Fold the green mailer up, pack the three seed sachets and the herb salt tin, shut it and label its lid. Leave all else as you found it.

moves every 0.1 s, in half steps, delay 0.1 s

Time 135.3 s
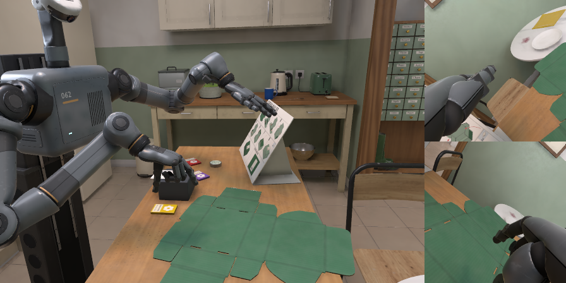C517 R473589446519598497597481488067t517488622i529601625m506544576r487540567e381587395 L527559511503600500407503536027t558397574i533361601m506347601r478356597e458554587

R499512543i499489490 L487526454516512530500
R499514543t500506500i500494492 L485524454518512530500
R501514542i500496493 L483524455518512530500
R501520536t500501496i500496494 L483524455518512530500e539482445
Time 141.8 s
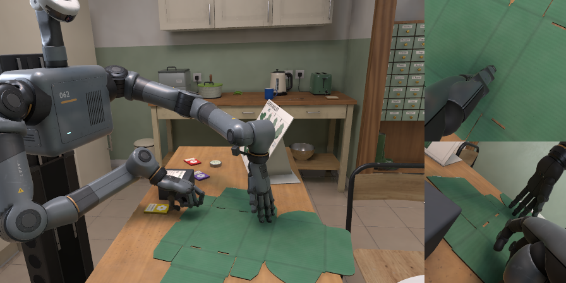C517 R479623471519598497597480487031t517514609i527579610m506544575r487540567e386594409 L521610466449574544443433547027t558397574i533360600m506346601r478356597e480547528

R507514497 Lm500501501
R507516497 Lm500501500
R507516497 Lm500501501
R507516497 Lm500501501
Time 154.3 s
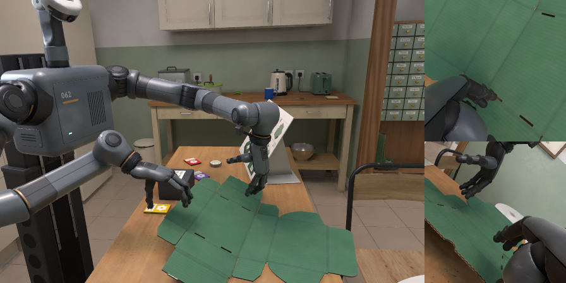C517 R469599441523597497597477489096t517488622i529605624m506605624r482602621e373575380 L521596474443567548449426543096t517513622i529394624m506393625r482392621e482541534

R503500490503494501500t500512502i499495501m500492500r500495500 L500500504496502500500t500495501i500505501m500505500r501506500
R509502473505484502500t500514502i499489501m500488500r501489500 L502500516484508497500t500490502i499510501m500511500r501511500
R512502459508476504500t500511501i499489500m500488500r501489500 L506500528475514497500t500488502i499512501m500512500r501512500
R515500454510474503500t500504500i499491499m500495500r501490500 L508500531471516498500t500492501i499509499m500512500r501512500
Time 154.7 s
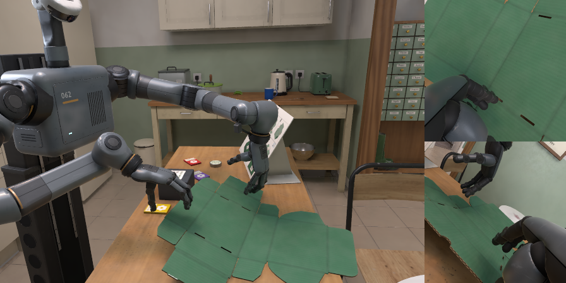C517 R470599437522598501597478496082t517498624i528597626m506598624r483598621e370572378 L521596476446571545450430551089t517507623i528403626m506400625r483400621e482542538

R515498454510474503500t500504500i500499499m500495500r500496500 L505502530471516498500t500495500i500501499m500505500r500505500
R514500452508474505500t500502500i500499500m500499500r500496500 L505502530471516498500t500496500i500503500m500505500r500504500
R514500452508474505500t500509500i500496500m500497500 L507502529471516498500t500497500i500502500r500502500
R515500454510474503500t500501500i500498500r500499500 L507502529472516500500t500497500m500501500
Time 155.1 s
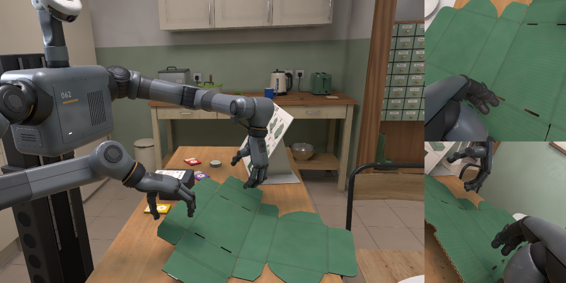C517 R473599428517598512597481514073t517502624i528592625m506593624r483591621e366558369 L523597482453581535457444570074t517499624i528408625m506409625r483408621e480544552

R515500456510472503500t500506500i500496500m500497500r500499500 L507502529474516499500t500486500i499508500m500504500
R515502454510474505500t500498500i500501500m500498500 L507502529473516497500t499500500i500501500m500501500
R516500451510474505500t500498500 L507502529471516498500t499501500i500499500
R514500452508474505500i500501500 L507502529471516498500m500498500
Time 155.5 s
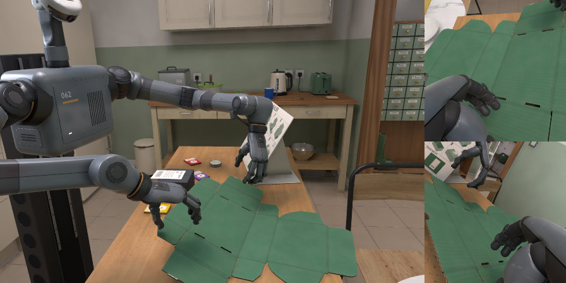C517 R477599418512597521593482532067t517506624i527589625m506590624r484590621e367542364 L524598488458587523466461585064t517493624i527413625m506411625r484410621e477547562

R517500453508474504500 L505502530471516498500m500499500
R515500456510474505500 L506504532474516499500
R514500458510474505500 L507504529474516499500
R514500456510472505500e534524504 L507502529471516498500
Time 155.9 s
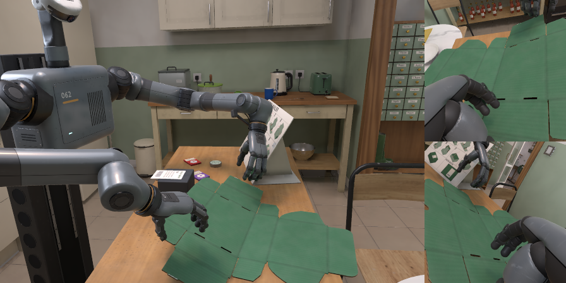C517 R480598408505596529586481548069t517504624i528590625m506590624r484590621e373535363 L526598494461592510476480595069t516496624i527410625m506410625r484410621e473549569

R515500456510472503500e539528507 L507504529471516498500
R516498458510472503500e542530510 L507504529474518499500
R515500456510474505500 L508504531474516499500
R517500455508474504500 L507504529473516497500
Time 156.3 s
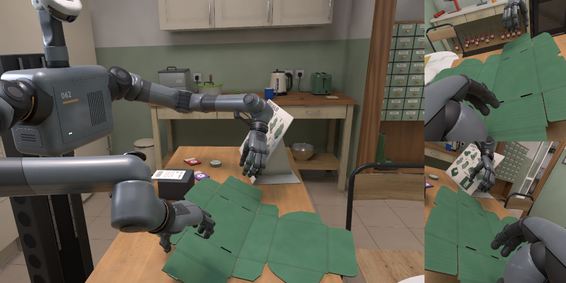C517 R483598398496593536575479563069t517504624i527590625m506590624r484590621e381541364 L527599499463593495489501599069t516496624i527410625m506410625r484410621e470552572

R517502453508474504500 L505506530473516497500
R515500454508474505500 L507504529472516500500
R507512467508480504500 L501516525477514500500
R493536488506490500500 L489538517485506499500e493514503
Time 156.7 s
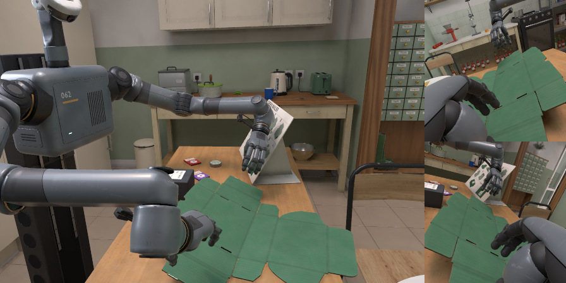C517 R487598389486590541562476575069t517504624i527590625m506590624r484590621e395546369 L529600505463591480500522598069t516496624i527410625m506410625r484410621e469555572

R480556503506500498500 L478554510492500501500
R474560510505504496500 L473558508494498500500
R478554515505502496500 L475554501494498500500
R488542519 L479542491
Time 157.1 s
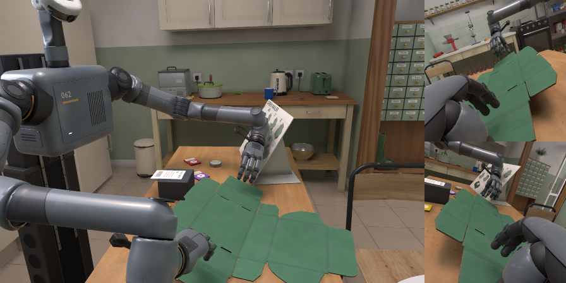C517 R483610390487589544561472574069t517504624i528590625m506590624r484590621e395552371 L524611507462589474501529596069t516496624i527410625m506410625r484410621e466559573

R499526526 L482528481
R508512531496500501500e504496499 L486512473504500500500
R512500532489496506500e515488499 L489498470513504500500
R515490529481490511500e529480502 L492490469525510497500
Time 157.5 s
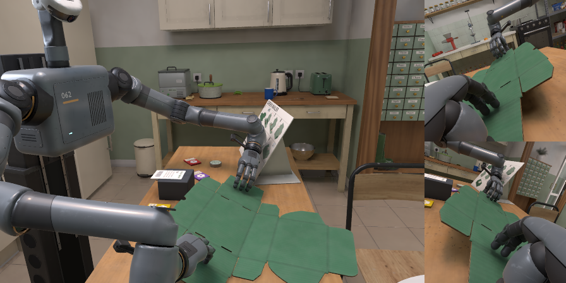C517 R483615395487589543561473575071t517503624i527590625m506590624r484590621e394554372 L521616503462589475501527596071t516497624i527410625m506410625r484410621e463563573

R517488528475488518500 L496488465530512495500t501497500
R520484531471486519500t501507501 L497486463533514496500t502491501i500502500m500501500r500504500
R517488523470486518500t501507501 L498488471535514496500t502486501i500506500m500504500r501506500
R517486522470486518500t501508501 L496486472535514496500t501496501i500499500m500499500r500499500
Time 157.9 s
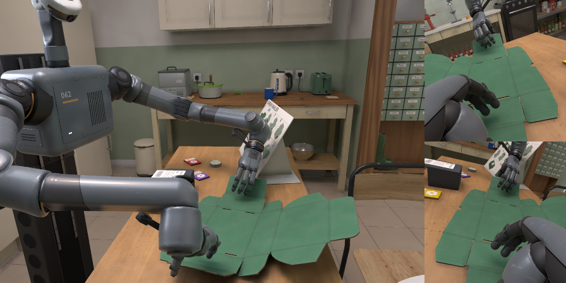C517 R486612400472593524555495583074t516499623i527590625m506590624r484590621e401550373 L520614498463593499511505599073t516500623i527411625m506411625r484412621e468559569

R514488520471486519500 L496488474535512496500t501496501i500498500m500499500
R513488518471486519500t501508501 L497488475535512496500
R514490520471486519500t501507500 L499490475535514496500t500497500
R515490522470488518500 L497490475533514496500
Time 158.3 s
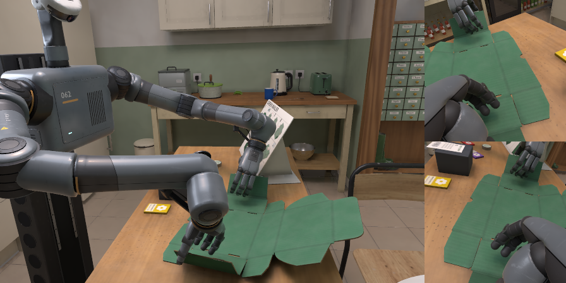C517 R488610403458591500546521587070t517503624i527590625m506590624r484590621e412545377 L520611494468591526520479596072t517498624i527411625m506410625r484410621e474555561

R516492526470486518500t500505500 L493490471533514496500t500496500
R515492529471486519500 L492492467535514496500
R515492533474488516500t500502500 L491494465532512494500
R515494533479490512500t500501500 L491494465525510497500
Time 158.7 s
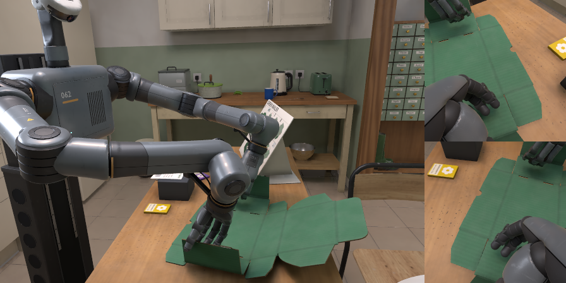C517 R490608408447582478533544584067t517507624i527590625m506590624r484590621e423543385 L519609489474582551528456585070t517497623i527411625m506410625r484410621e478551549

R509494518491496505500 L495494481508504499500t499497500
R498496488512506491500t499500500 L504494511485494501500e500496530
R487498466524512485500t499499500e454498451 L511498534471488502500
R485498465529514481500 L511498534465486504500
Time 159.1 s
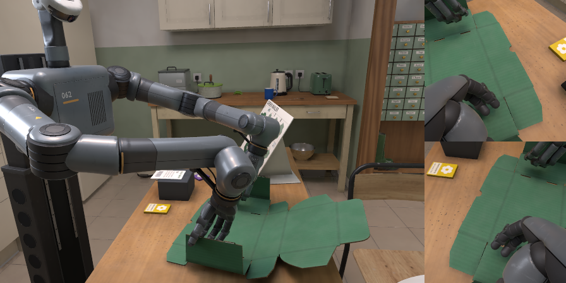C517 R491607408448582478534544583067t517506623i527590625m506590624r484590621e426542388 L519609488474582550527456586068t516495623i527411625m506410625r484410621e480550545

R487498471531514480500t500499500 L509498531465486504500
R488502473531514480500t500499500 L509500531465486504500t501499501
R488502473530514482500 L509502531465486504500t501500501
R487502471530514482500t501499500 L509502531465486504500
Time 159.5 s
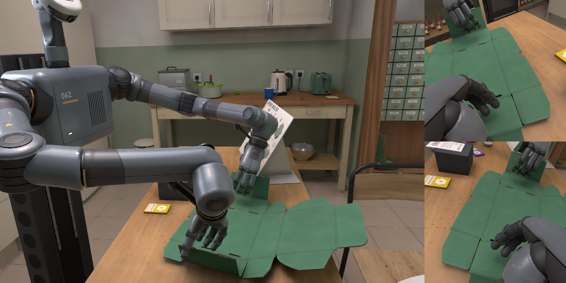C517 R489608403460592502547518587069t516504623i527590625m506590624r484590621e414544378 L521609493467591524519481596068t516495624i527411625m506410625r484410621e476552558

R486500469529514481500t501499501 L510500533465486504500
R485498467529514481500 L511500534465486504500t501500500
R491486465528514483500 L514486531467488504500t501501500
R501462463525512486500 L526460529472490504500t500501499
